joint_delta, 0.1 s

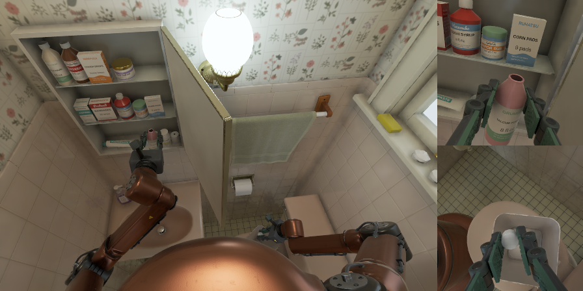R joints 27 54 -95 85 21 -11 -151, 379 -284 384, 21 35 -91, 83 -56 -2, 22. L joints 25 24 -35 131 -19 -84 42, 611 170 988, 96 3 -28, 1 -100 -9, 37. Torso joints 694. Camera 56 -10 1596, 62 -8 -78, -12 -99 0

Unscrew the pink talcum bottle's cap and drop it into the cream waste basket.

R451469538428471530485478 L575507555537590452468465
